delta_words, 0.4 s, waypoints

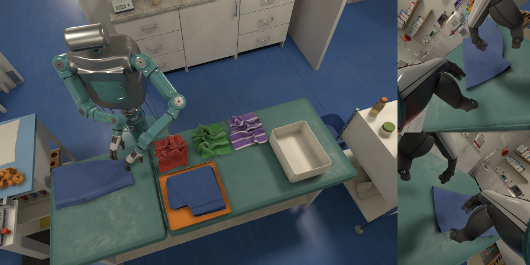R -591 1445 803, -4 100 -8, -39 -9 -92, 65, tips 15 7 124, 21 87 125, 4 87 125. L -483 1445 721, -7 100 -5, 82 9 57, 70, tips 15 -4 124, 21 -89 125, 4 -89 125. Base. Camera 2253, -6 84 54, 100 7 0

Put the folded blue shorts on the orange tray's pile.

R right 0 tipaway 0 open 1t500500500i500501500m500500500 L right 0 tipaway 0 open 1t500500500i500500500m500500500 B502621367
